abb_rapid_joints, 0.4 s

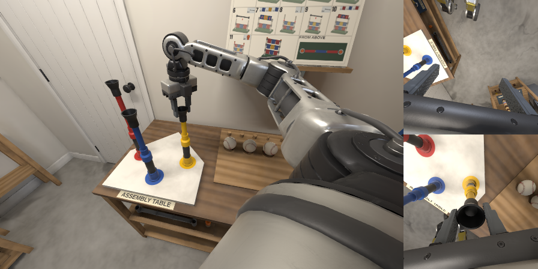R joints 91 56 -76 92 -91 102 38, 480 -309 324, 4 -1 -100, -3 -100 1, 44. L joints 160 40 -112 100 -35 107 -122, 292 177 570, 0 0 -100, 0 100 0, 110. Torso joints 482. Base. Head -43 40. Camera 102 -58 585, 56 -52 -64, -68 -73 0
T_ROB_R: MoveAbsJ [90.6,55.6,-76.3,92.0,-91.2,102.4,37.6], vmax, fine, tool0;
T_ROB_R: g_MoveTo 44.3;
T_ROB_L: MoveAbsJ [159.7,40.3,-112.1,100.1,-35.1,107.4,-121.8], vmax, fine, tool0;
T_ROB_L: g_MoveTo 110.0;
Set_torso [481.8];
Set_base [0.0,0.0,0.0];
Set_head [-43.0,40.1];

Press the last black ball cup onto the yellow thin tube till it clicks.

T_ROB_R: MoveAbsJ [89.5,55.9,-76.6,92.3,-91.8,101.2,37.5], vmax, fine, tool0;
T_ROB_R: g_MoveTo 34.4;
T_ROB_L: MoveAbsJ [159.7,40.2,-112.1,100.0,-35.1,107.4,-121.9], vmax, fine, tool0;
Set_head [-42.9,40.0];
